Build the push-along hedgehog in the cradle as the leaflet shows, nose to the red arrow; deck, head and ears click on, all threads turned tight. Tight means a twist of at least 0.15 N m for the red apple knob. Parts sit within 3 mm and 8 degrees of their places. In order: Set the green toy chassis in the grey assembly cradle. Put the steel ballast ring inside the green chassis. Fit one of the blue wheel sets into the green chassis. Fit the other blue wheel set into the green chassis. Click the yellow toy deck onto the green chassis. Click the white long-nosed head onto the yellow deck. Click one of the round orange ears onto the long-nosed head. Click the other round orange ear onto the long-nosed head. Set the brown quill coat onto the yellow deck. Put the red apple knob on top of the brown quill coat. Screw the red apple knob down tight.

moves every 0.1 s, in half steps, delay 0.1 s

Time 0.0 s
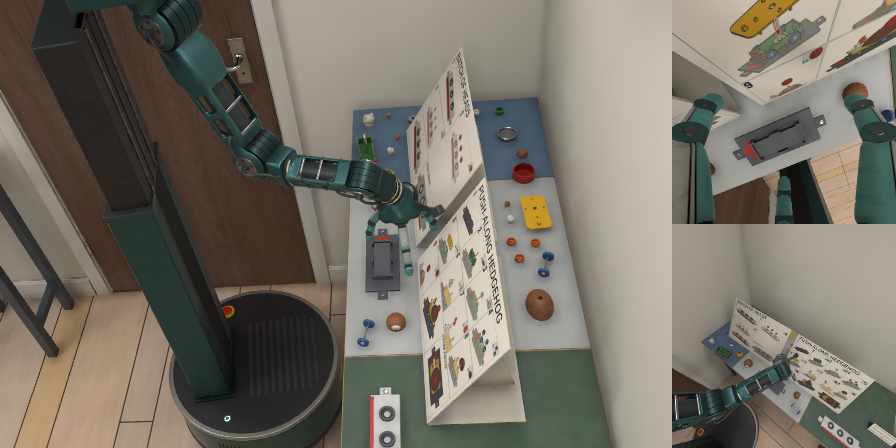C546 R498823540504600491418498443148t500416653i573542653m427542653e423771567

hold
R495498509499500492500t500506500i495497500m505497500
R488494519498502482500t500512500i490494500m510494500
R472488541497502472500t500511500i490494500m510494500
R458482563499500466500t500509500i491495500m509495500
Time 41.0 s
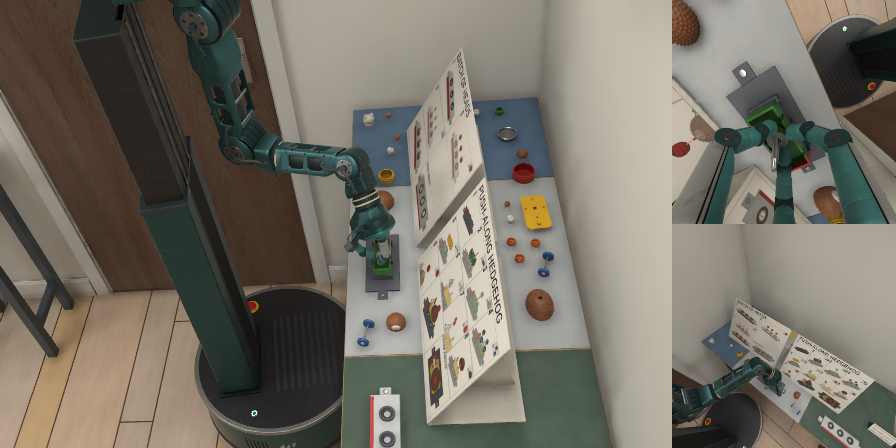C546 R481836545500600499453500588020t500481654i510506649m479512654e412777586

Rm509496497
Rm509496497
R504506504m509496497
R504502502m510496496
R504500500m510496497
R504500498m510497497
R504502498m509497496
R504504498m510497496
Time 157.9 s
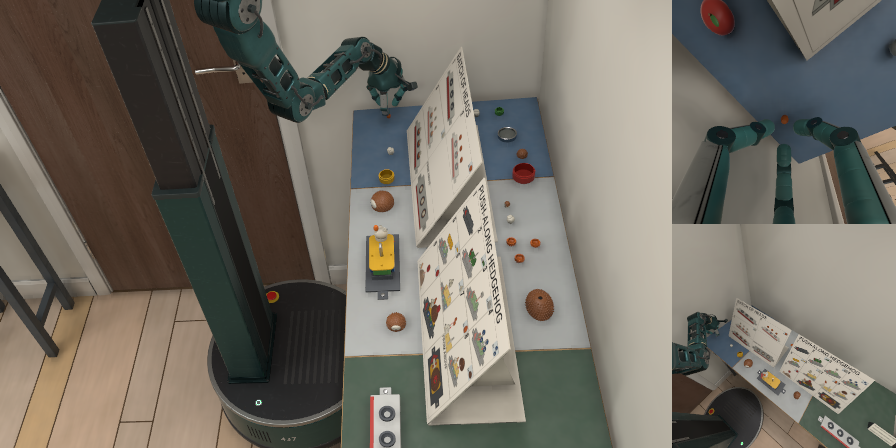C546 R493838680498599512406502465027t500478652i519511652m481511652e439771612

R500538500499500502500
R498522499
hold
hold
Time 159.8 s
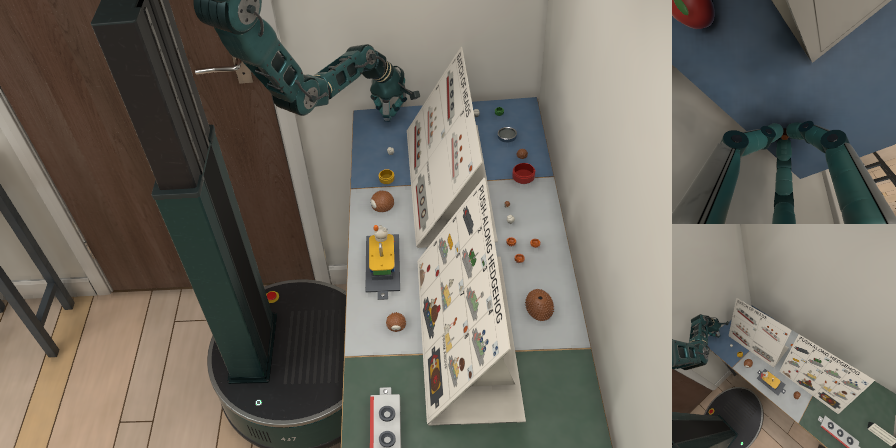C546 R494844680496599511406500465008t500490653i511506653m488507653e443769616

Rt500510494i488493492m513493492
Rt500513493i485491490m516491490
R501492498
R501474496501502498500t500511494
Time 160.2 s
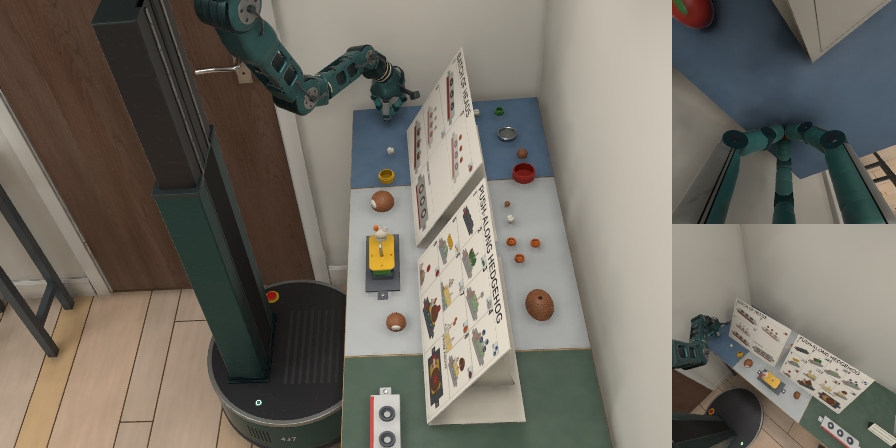C546 R494844680495599511406500465004t500491652i509505651m489506652e443769616

R499458480508510490500t500509495i488493492
R495452454515522478500
R490454420520532472500
R488456394518540473500
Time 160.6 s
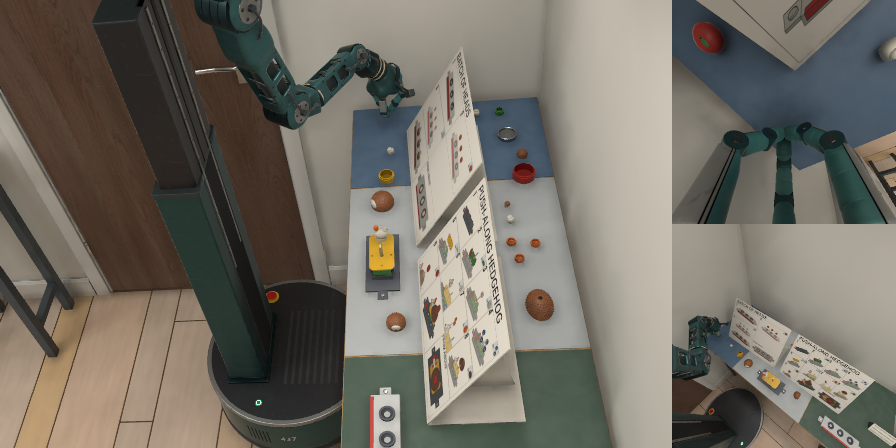C546 R494836674507598518404512475002t500492651i508505650m490506652e437773608

R490460377512548483500
R492466370507554496500
R495472375503554505500
R498478385502554508500
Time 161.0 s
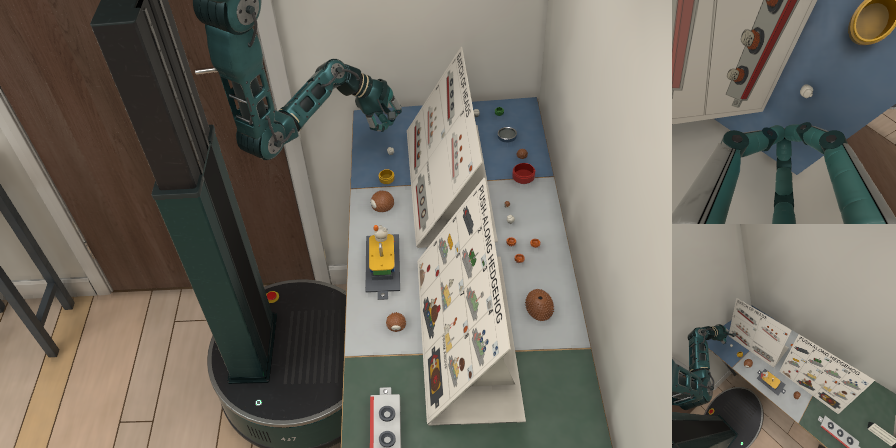C546 R492828649523595521403521510002t500492651i508505650m490506652e423776588

R511480396502556508500
R533482401504562507500
R548482397505568505500
R552482388505572503500i488494492m516491490
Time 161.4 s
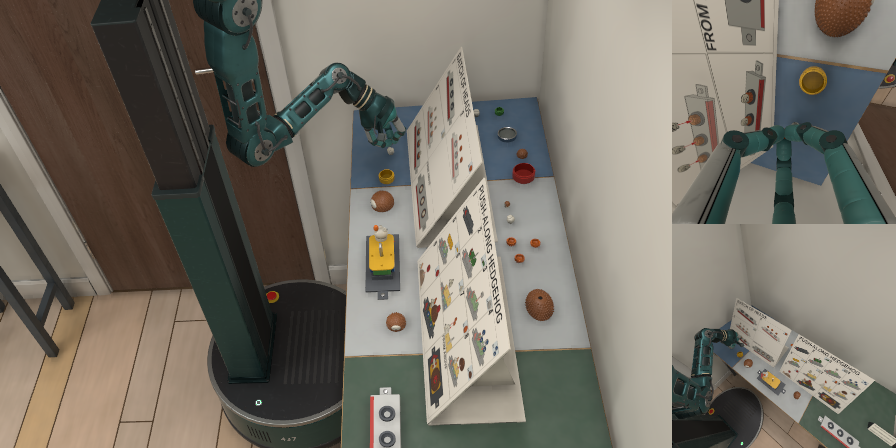C546 R496824628525596515414515549002t500492651i508505650m490506652e417776583

R547484377505574503500i488494492
R538486371507574502500i488495493
R526486366506574500500i488495493
R513488365504572501500i488495493
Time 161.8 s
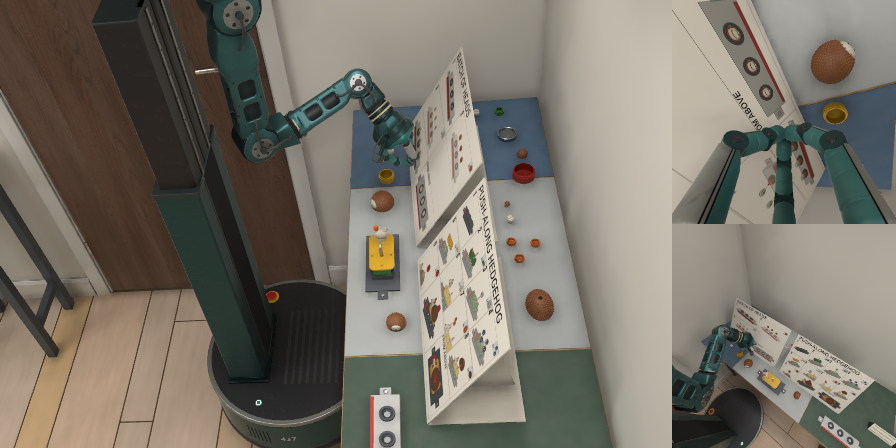C546 R505821602528596506449509585002t500492651i508505650m490506652e419776587

R503488365503572503500i488495493
R493490366503572503500i488495493
R483492374504568507500i488495493
R478492386505560511500i488495493
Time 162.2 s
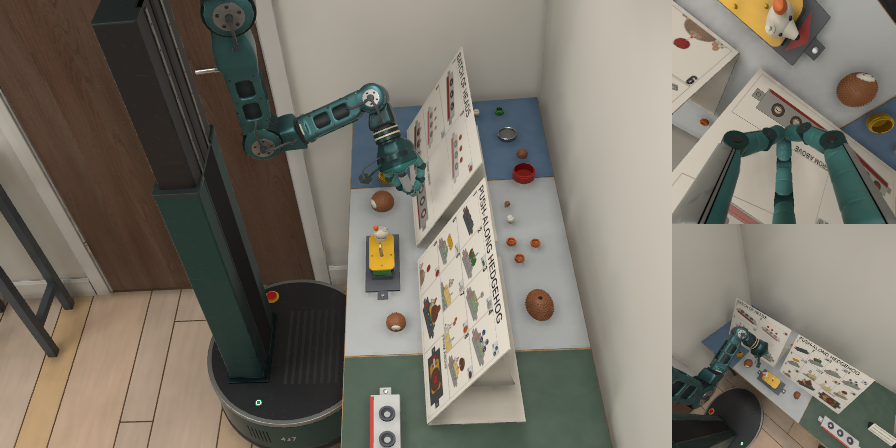C546 R504818575527596496496505600002t500492651i508505650m490506652e423776589

R469494409506550515500i488495493
R456496439506538515500i487495493
R443498469507530513500i487495493
R432500492507524511500i487495493
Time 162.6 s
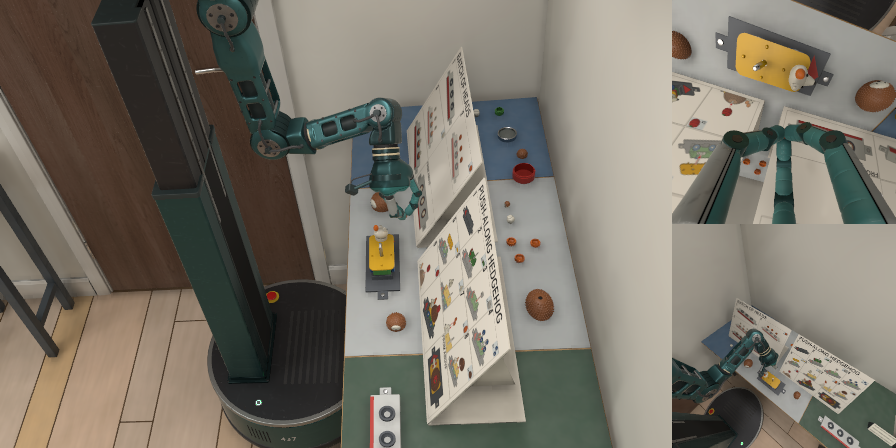C546 R497817558516599494528501596002t500492651i508505651m490506652e429776588

R441504504504518507500i487495493
R468512504t499508496i487495493
R492514500i487496493
Ri487496492
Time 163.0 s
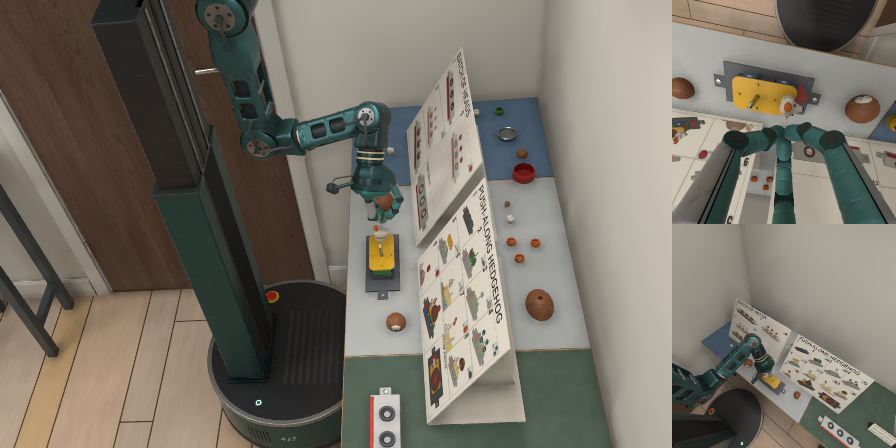C546 R487819559512599496537500593002t500492651i508505651m490506651e424776589

Ri487496492
Ri487496492
Ri487496493
Ri487496493
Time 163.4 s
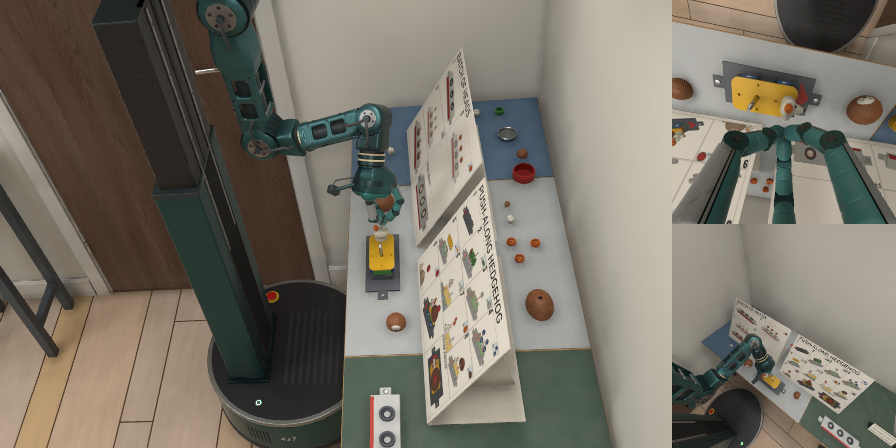C546 R487820558512599496537500593002t500492651i508505650m490506651e424776589

Rt499508495i487496493
Rt499508495i487496493
Ri487496493
Rt499508496i487496493
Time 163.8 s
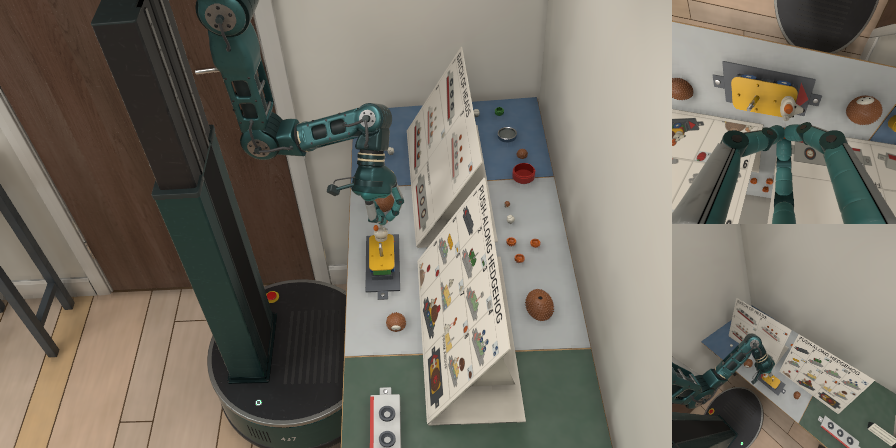C546 R487819558512599496537500593002t500492651i508505650m490506651e424776589

Rt499508496i487496493
Rt499508496i487496493
Rt499508496i487496493
R500504500t499508496i487497493
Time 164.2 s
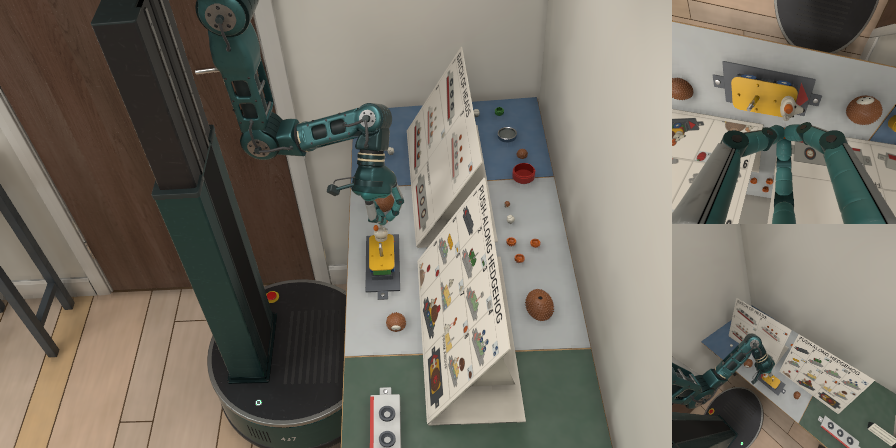C546 R487819558512599496537500593002t500492651i508505650m490506651e424776589

R498512500t499508495i487497493m516491489
R496518499t499508495i487497493
R494520500t499508495i487497493
R496516499t499508496i487497493
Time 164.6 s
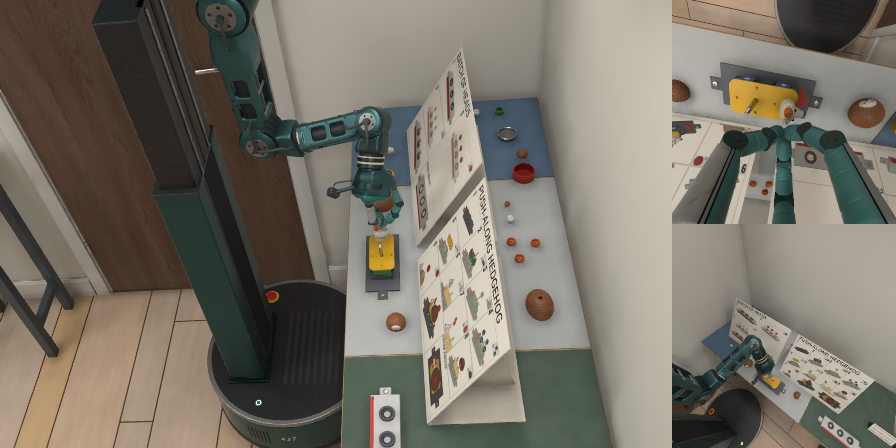C546 R487822558511599496537500593002t500492651i508505650m490506651e423776589

R498514499t499508496i487497493
R500514498t499508496i487497493
R500512500t499508496i487497493
R500508500t499508496i487497493m516491489
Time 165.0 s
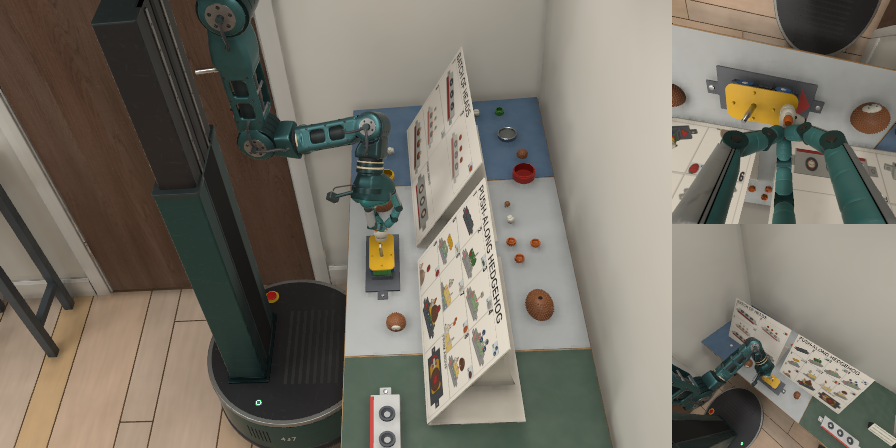C546 R486825558511599496537500593002t500492651i508505650m490506651e422776589

Rt499508496i487497493
Ri487497493
Rt499508495i487497493
Rt499508495i487497493
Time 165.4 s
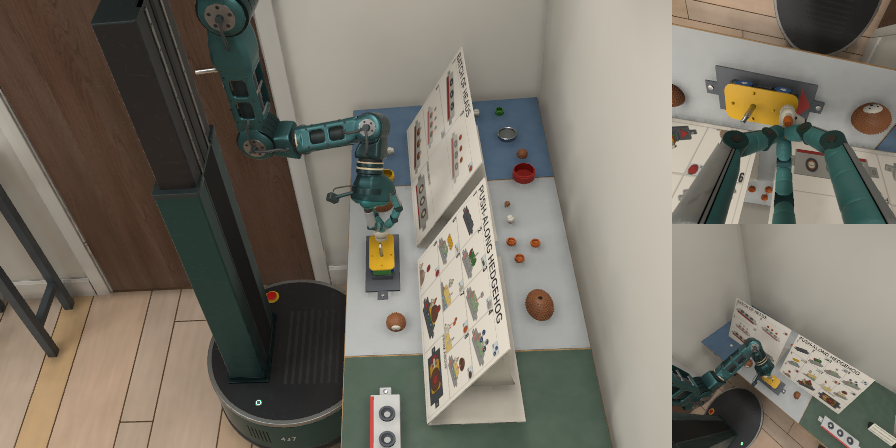C546 R486825558512599496537500593002t500492651i508505650m490506651e422776589

Ri487497493
Rt499508496i487497493
Rt499508496i487497493m517491489
Rt499508496i487497493
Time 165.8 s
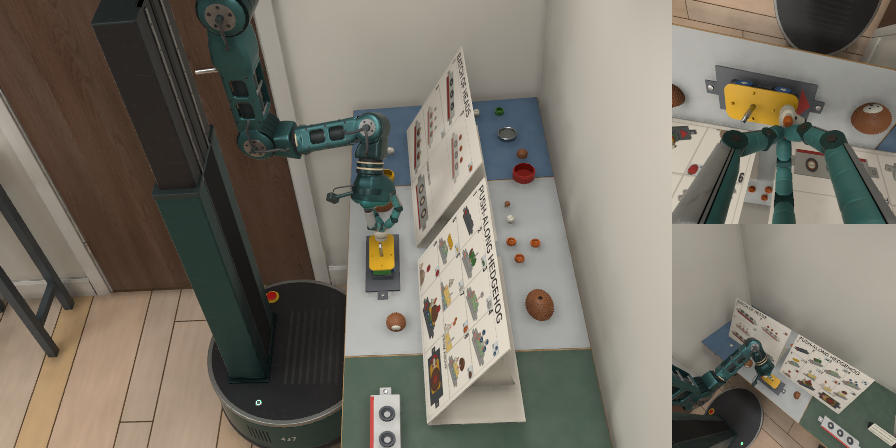C546 R486825558512599496537500593002t500492651i508505650m490506651e422776589

Rt499508496i487497494
Rt499508496i487497494
R500506500t499508496i487497494
R500508500t499508496i487497493
R500510500t499508496i487497493
R500510500t499508496i487497494
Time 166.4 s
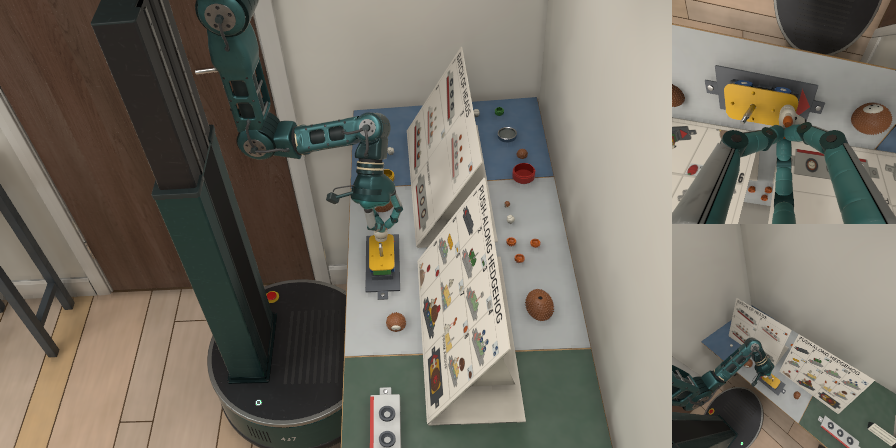C546 R486826558512599496537500593002t500492651i508505650m490506651e422776589

R500512500t499508496i488497494m516491490
Rt499508496i488497494
R500514500t499508496i488497494
Rt499508496i488498494
Rt499508496i488498495
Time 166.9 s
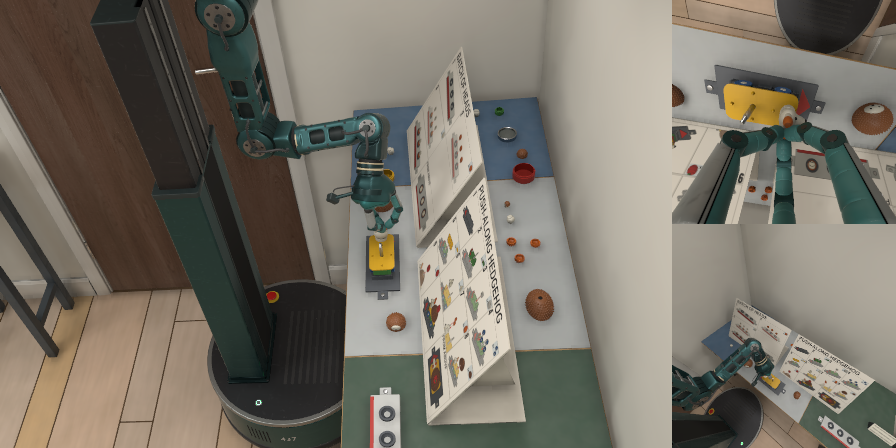C546 R486826558512599495537500593003t500492651i508505650m490506651e422776589

Rt499508496i488498495
Rt499508496i488498495m516491489
R498510500t499508496i488498495
R498504500t499508496i488498495
R500500500t499508496i488498495
R500496500t499508496i488498494m517490488
R500494500t499508496i488498494
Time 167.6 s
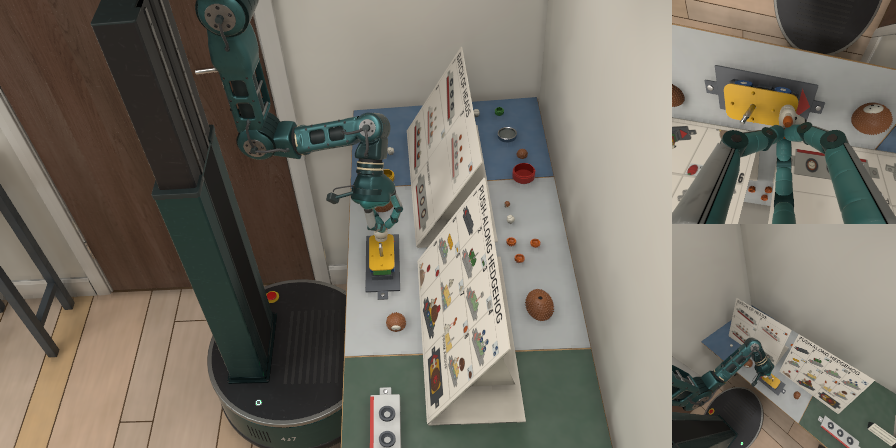C546 R486826558512599496537500593002t500492651i508505650m490506651e422776589

R500494500t499508496i487498494
Rt499504498i492499497m512493493
Rt500501499i496498498m503499499
Rm501499500
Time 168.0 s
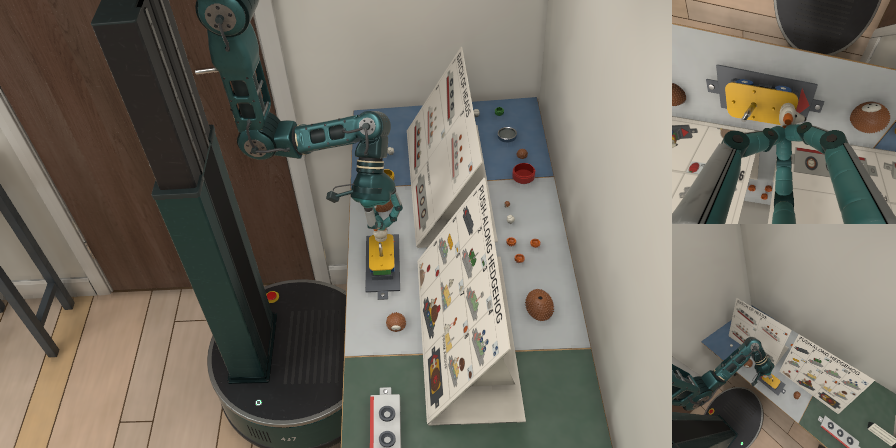C546 R486825558512599496537500593000t500494650i508505650m493504649e422776589

hold
hold
hold
R500510498
R500518498
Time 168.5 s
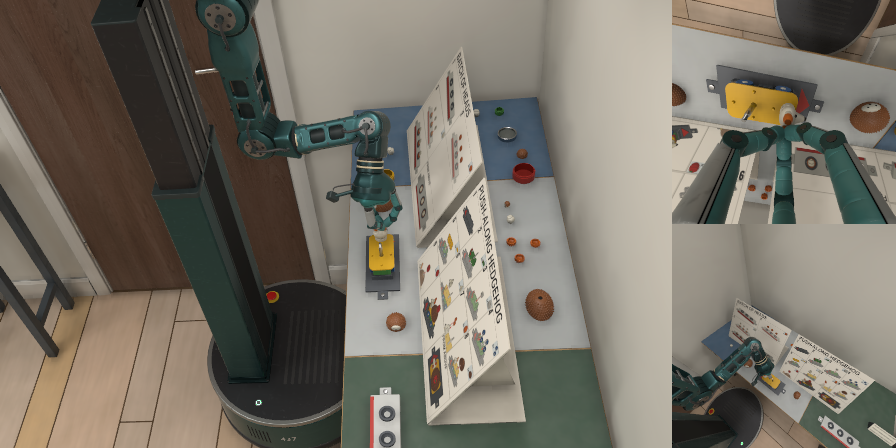C546 R486825558512599496537500593000t500493650i508505650m493504650e422776589

R498520499
R498522499i497498499
R500524498
R498526499
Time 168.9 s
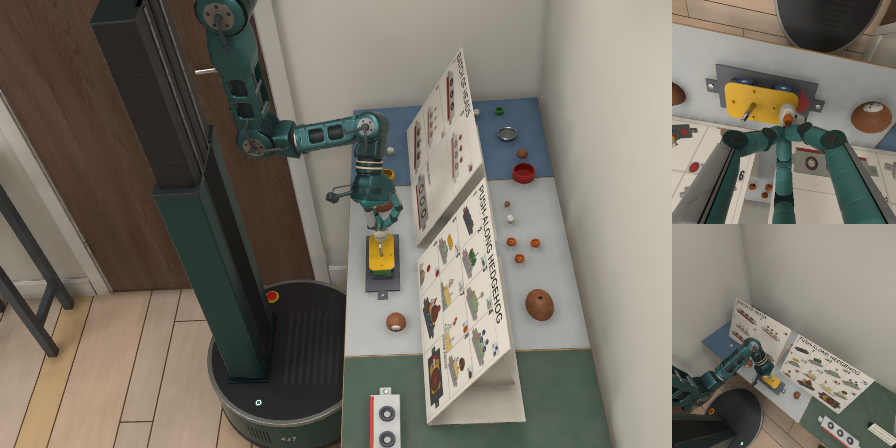C546 R486825558513599495537500593000t500493650i508505650m492504648e422776589

Rt500501500
hold
hold
R498518499
R498510499
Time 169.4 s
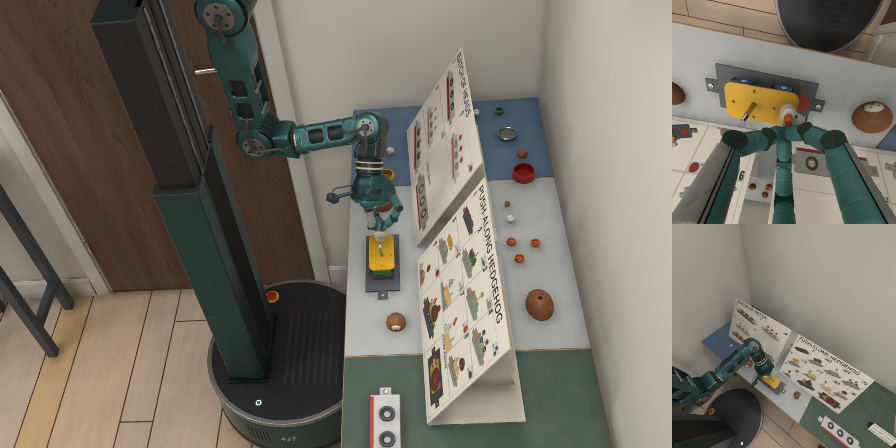C546 R487825558513599495537500593001t500493650i508505650m492504648e422776589

R498504499
R498498500
hold
Rm503498499
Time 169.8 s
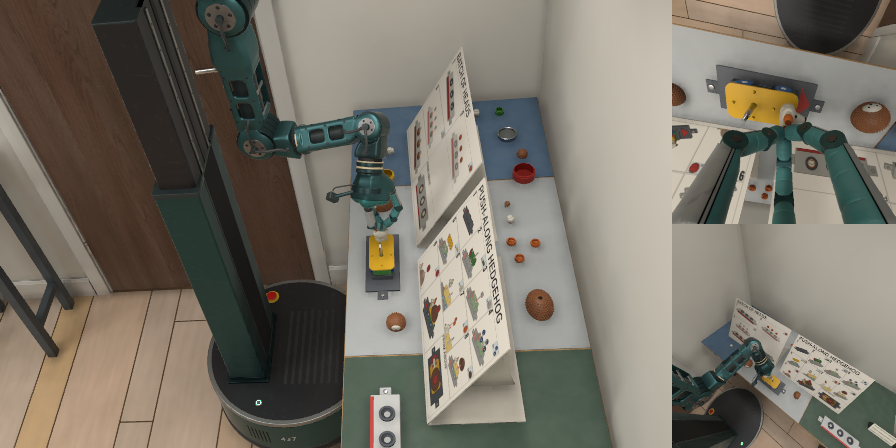C546 R486825558512599496537500593001t500492651i508505651m492504649e422776589

Rt500502499
hold
hold
hold
hold
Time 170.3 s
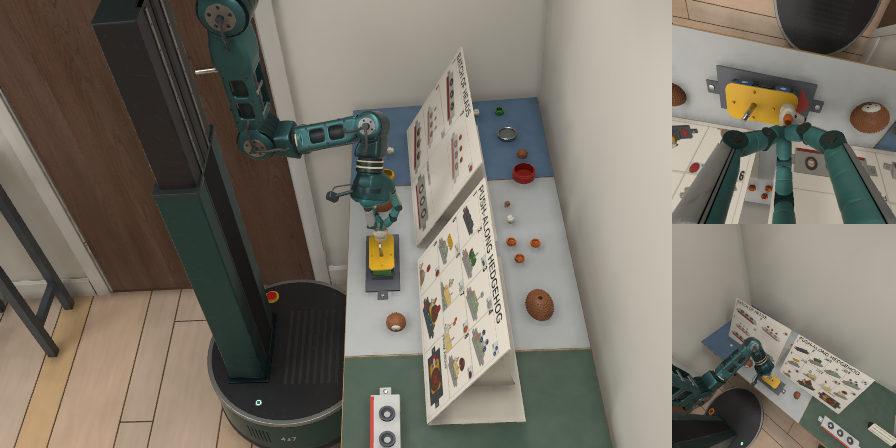C546 R486825558512599496537500593000t500492651i508505651m492504650e422776589

Rt500501500i498499499m502499500
Rt500496501i502501500m497502501
Rt500490501i507504501m493504502
Rt500489501i509505502m491505502
Ri507504502m492505502
Rm496502501
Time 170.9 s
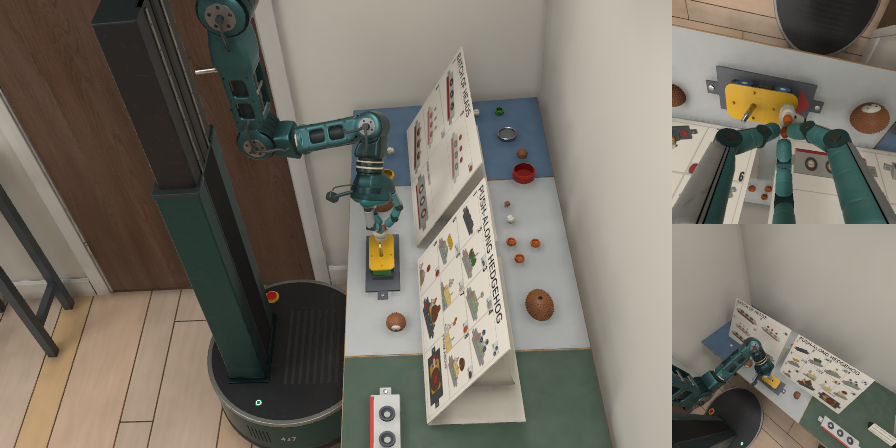C546 R486825558511599496537500593014t500484652i513508651m487507651e422776589

R502498500
hold
hold
hold
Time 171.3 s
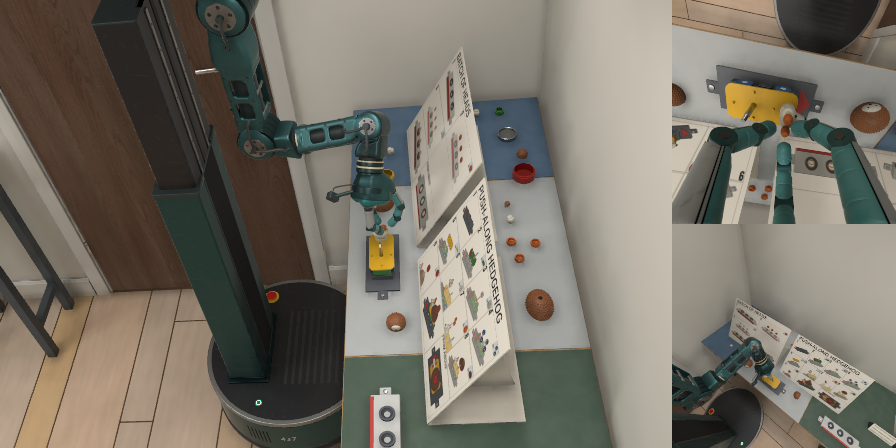C546 R486825558511599496537500593022t500481652i516509652m483510652e422776589

R500502500
R502506501
R502508501
R504508501
hold
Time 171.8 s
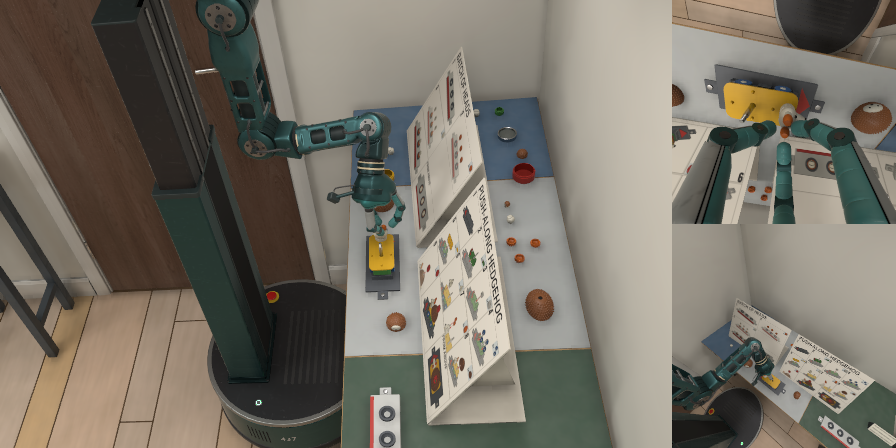C546 R487826558512599496537500593022t500481652i516509652m483510652e422776589

hold
R500500500
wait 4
R498502500
R498504500
hold
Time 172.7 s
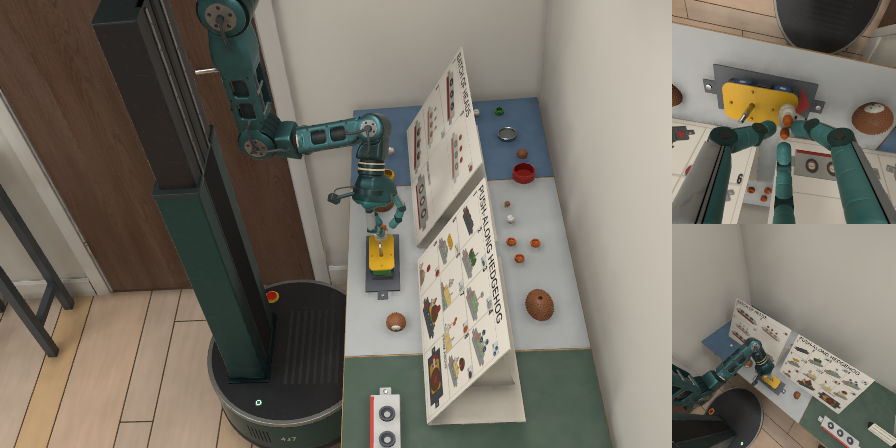C546 R487826558512599496537500593022t500481652i516509652m483510652e422776589

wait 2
Rt500504500i496498500m504498500
hold
Rt500504500i495497500m504498500
Rt500504500i494497499m504498500
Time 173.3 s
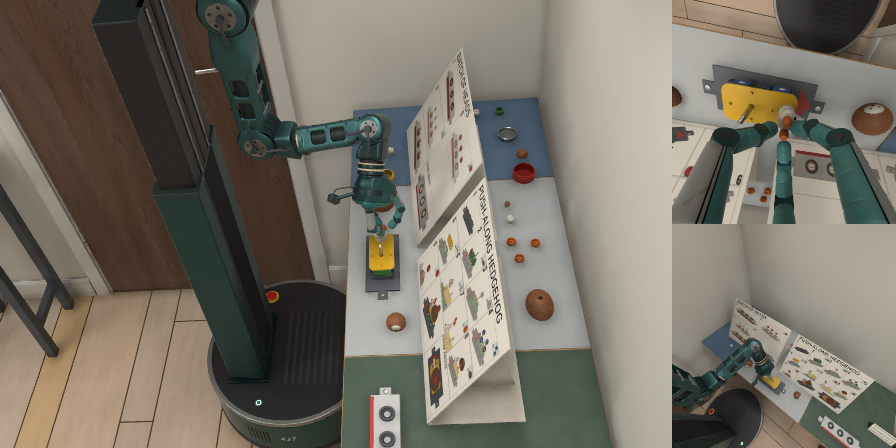C546 R487827559511599496537500593017t500483652i515509653m486508652e422776589

Rt500504500i494497499m504498500
Rt500504500i493496499m504497500
Rt500499500m500500499
Ri492495498m500500499
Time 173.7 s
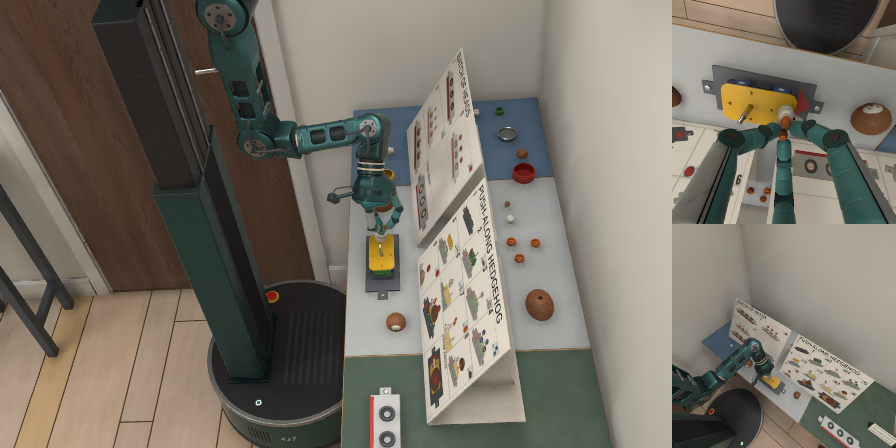C546 R486826559511599496537500593012t500487653i514508654m488507653e422776589

Ri491495498
Ri491495498
Rt500503499i492496496m504498498
Rt500508497i487492492m510494495
Rt500512494i481489487m515491491
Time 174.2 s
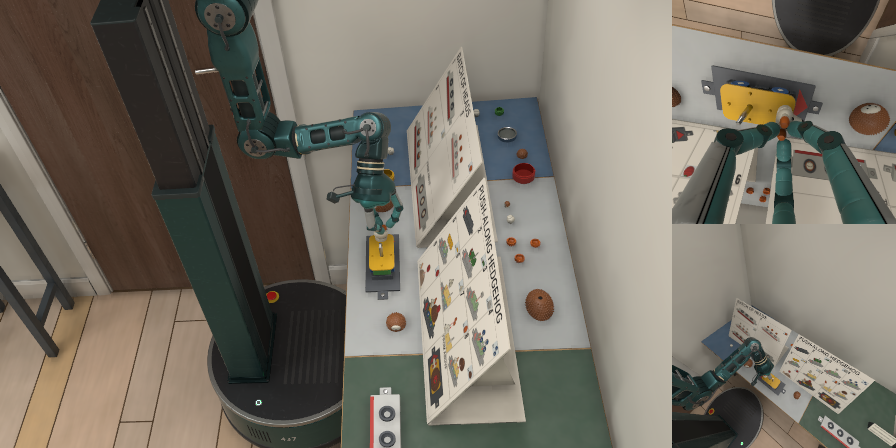C546 R486826559511599496537499593012t500485653i512507655m488507653e422776589

Rt500513493i478488485m516491490
Ri483490489
Ri485491491
R501502496
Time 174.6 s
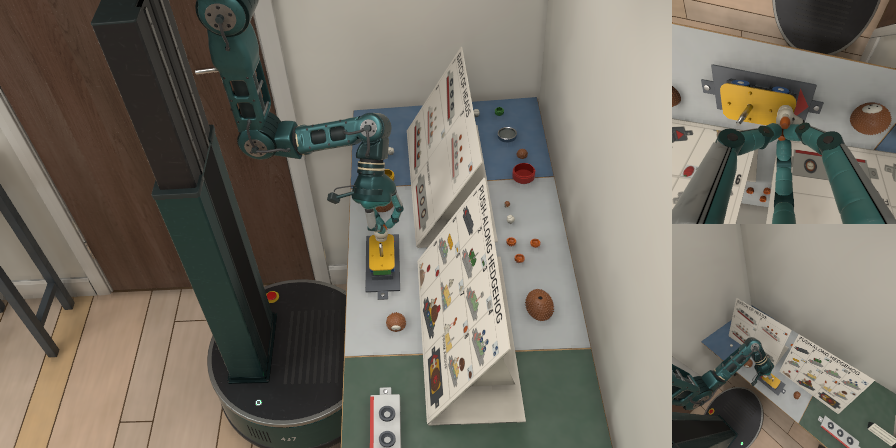C546 R487826559511599496537500593005t500488652i507504652m490506651e422776589

R501500496m515491491
hold
R501498498
hold
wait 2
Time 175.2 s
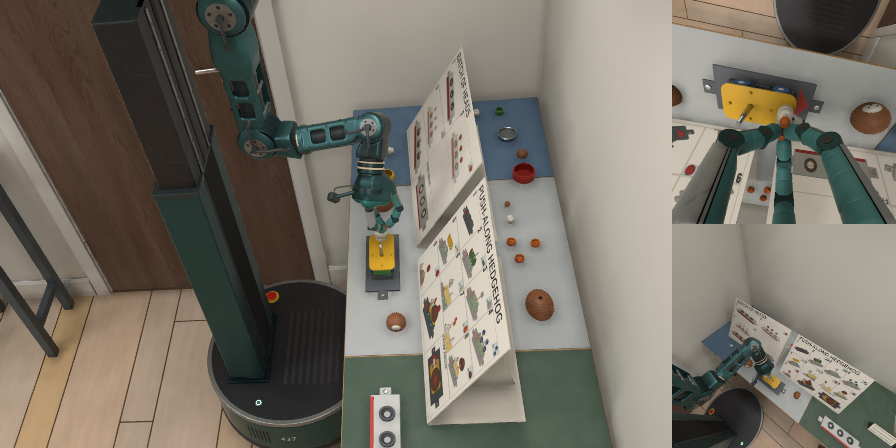C546 R487826559511599496537500593005t500488652i507504652m490506652e422776589

hold
Rm515490491
Rm515490491
Rm515490490
Rm515490490
Rm514490490
Rm514489490
Rm514489490
R501502498t500506497i492496496m507494496
R501504498t500501500i499500500m500500501
R500506498t500499500i501500500m499500500
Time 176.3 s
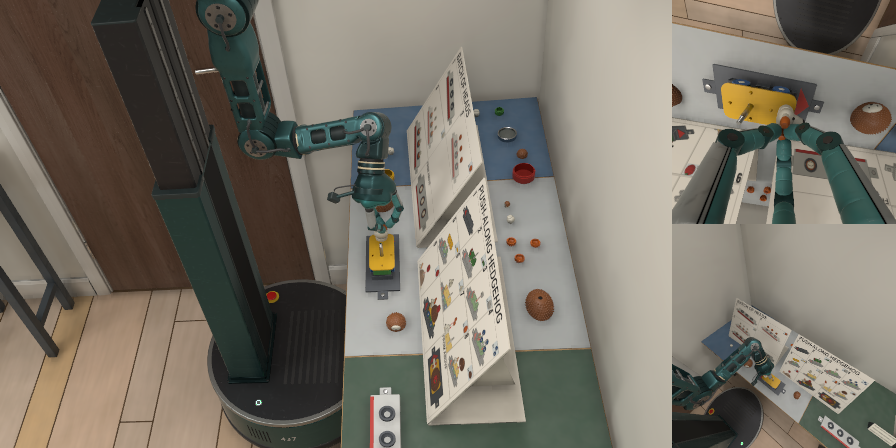C546 R487826559511599496537500593006t500487652i508505653m489506652e422776589

Rt500498500i501501500m499501500
Rt500498499i501501499m499501499
R501502498t500497499i502501499m498501499
Rt500497500i503502499m497502499
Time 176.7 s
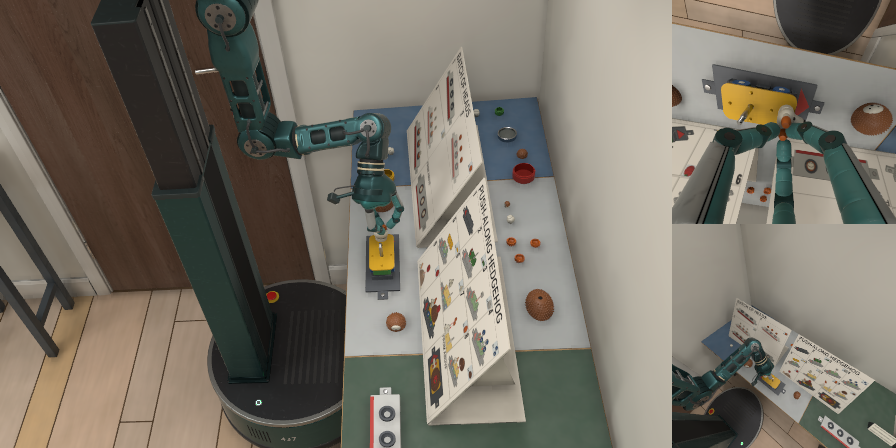C546 R487826559512599496537500593011t500485651i510506653m487507652e422776589

Rt500499501m498501500
Ri502501500
Rt500501500
Ri500500501
R500490500t500495500i507504500m496502500
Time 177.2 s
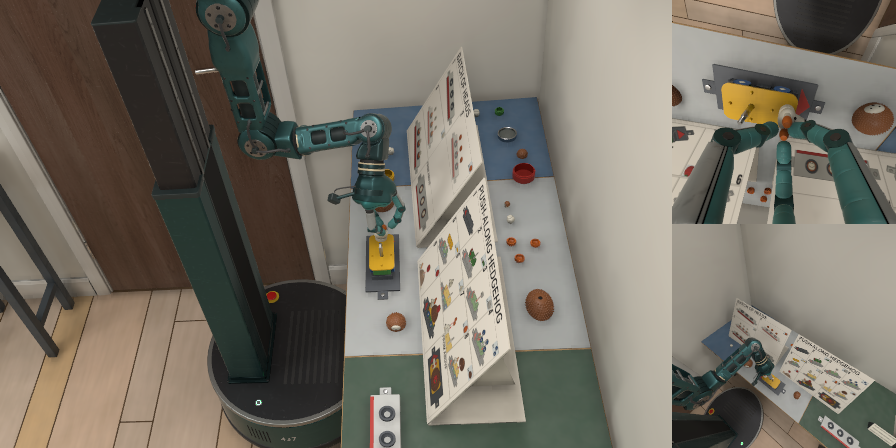C546 R487827559512599496537500593015t500484652i513507652m485509652e422776589

R500472500t500488500i513507500m491505500
R509454494t500483501i516509500m486508501
R527444483500500498500t500482500i517510500m484509500
R543446473497500495500t500482500i516509500m483510500
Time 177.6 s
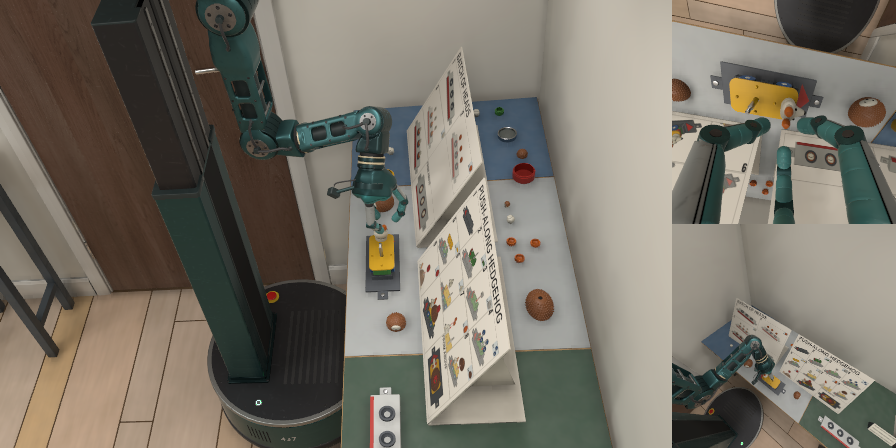C546 R488820558512599496537500593042t500470652i525515652m475514652e423776589

R552454468494500493500t500483500i516509500m484509500
R539448467493500489500
R513432470490500486500
R488418468488500486500
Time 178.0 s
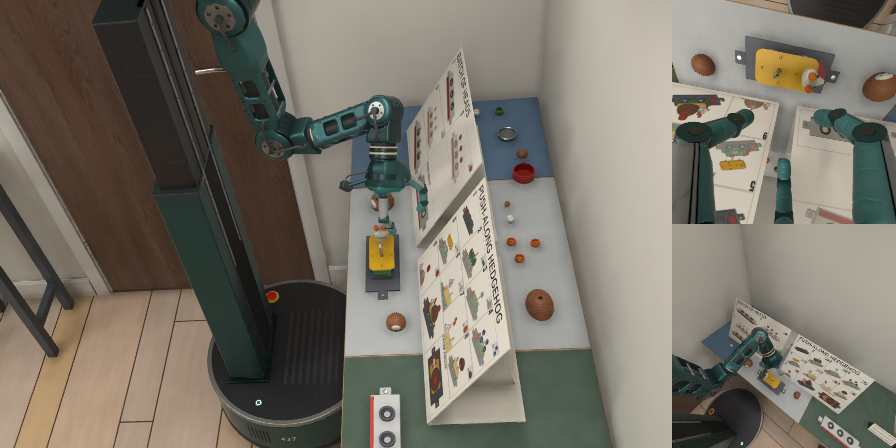C546 R497809551518598492537501593081t500451653i542524652m458524652e432776587

R477416467489500490500
R484422461490502494500
R499436457
R517442446496502499500
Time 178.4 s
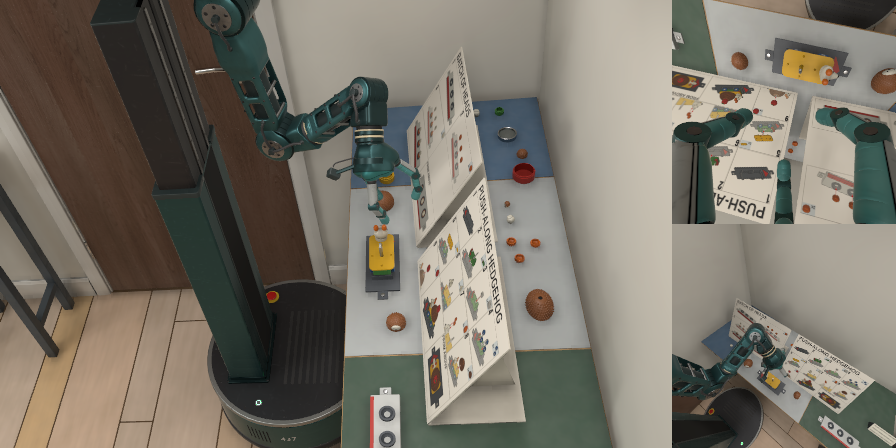C546 R493792544525596485538505592083t500450653i544525652m457525652e434775586

R530438431494504500500
R536432415494506500500
R540430405493508498500
R540436403495510495500
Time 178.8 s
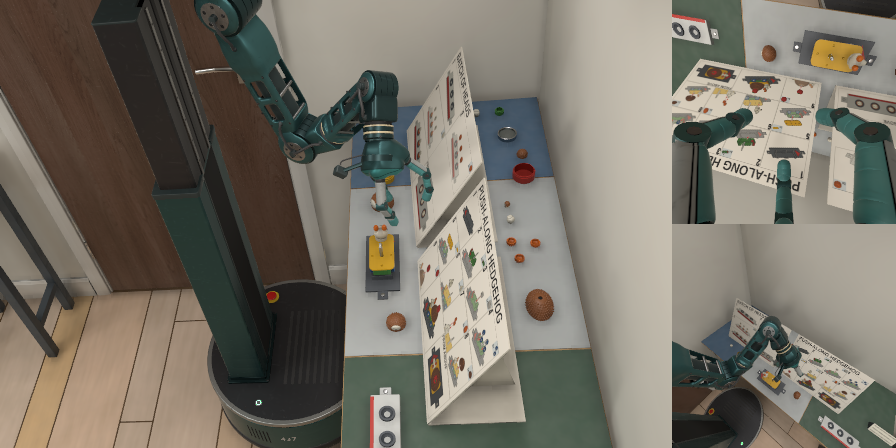C546 R500779529524595481541508591083t500450653i544525652m457525652e448772578

R539444410495512495500
R533454426495512495500
R525466444497510495500
R514478464497506497500
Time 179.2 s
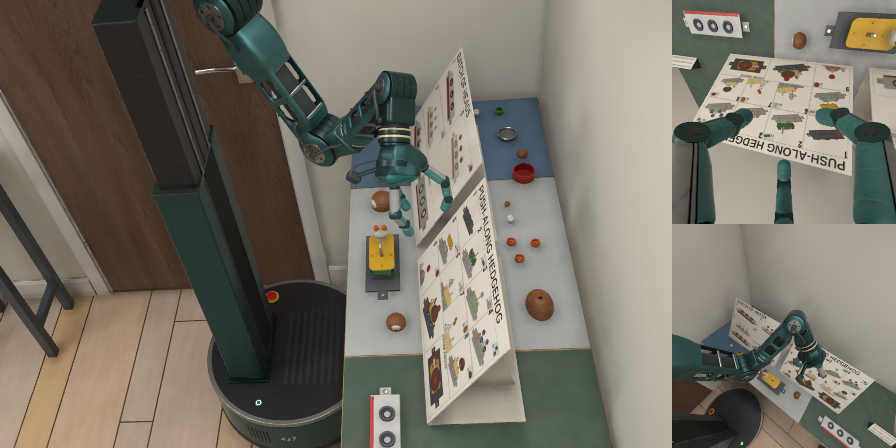C546 R507768511526594476548509587083t500450653i544525652m457525652e461764566

R506490484
hold
R500500502
hold
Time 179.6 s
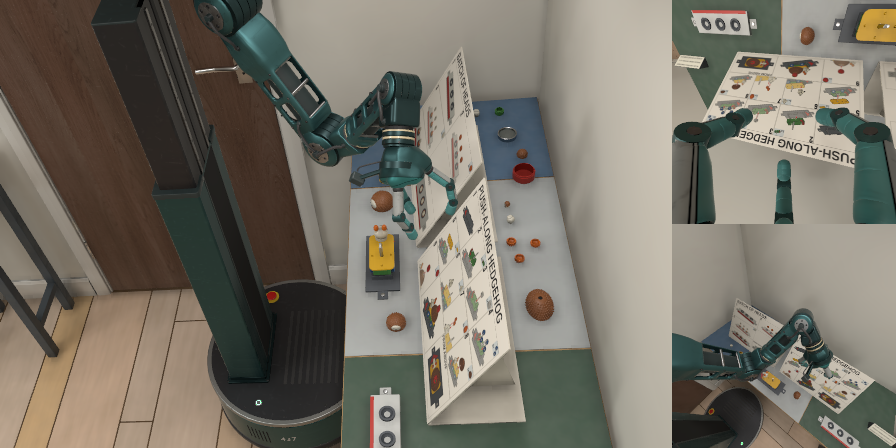C546 R509766508526593475550509586083t500450653i544525652m457525652e464761562

R500496500
R500486500e500484500
R500474500e500472500
R500474500e498472500
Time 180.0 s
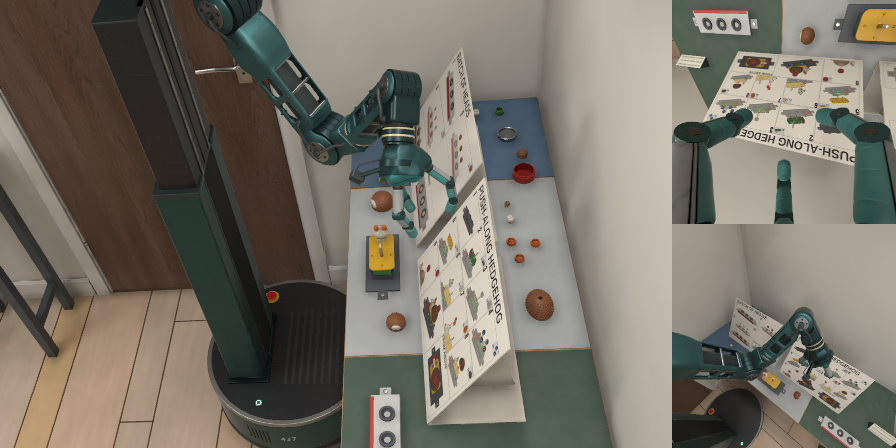C546 R509764508526593475550509586083t500450653i544525652m457525652e464760562

R498486500
hold
R500500500
hold
